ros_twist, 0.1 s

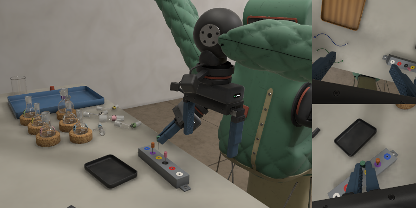R 531 -31 96, 60 -36 -71, -51 -86 0, 9. L 605 213 213, 0 0 -100, 0 -100 0, 110. Camera 1018 577 474, -57 -75 -33, -80 60 2

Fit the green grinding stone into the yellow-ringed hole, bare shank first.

right_twist: {linear: {x: -0.010, y: 0.001, z: -0.050}, angular: {x: -0.08, y: -0.13, z: 0.11}}
right_gripper: {position: 0.000}
left_twist: {linear: {x: 0.005, y: -0.004, z: -0.002}, angular: {x: 0.00, y: 0.00, z: 0.00}}
left_gripper: {position: 0.110}
